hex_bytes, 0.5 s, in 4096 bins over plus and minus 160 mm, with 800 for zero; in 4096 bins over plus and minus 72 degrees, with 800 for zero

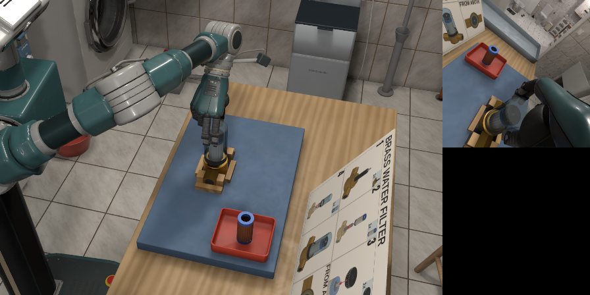R 0 893 952, 0 100 0, -28 0 -96, 55, tips 16 11 124, 24 81 125, 7 82 125, -10 43 56, -22 42 51. Camera 1061, 1 70 71, 100 -1 0

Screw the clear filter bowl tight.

7FA8057F77FE7FD1BC4AC8067B58007F186180180084A8018037DB86880A7E1844
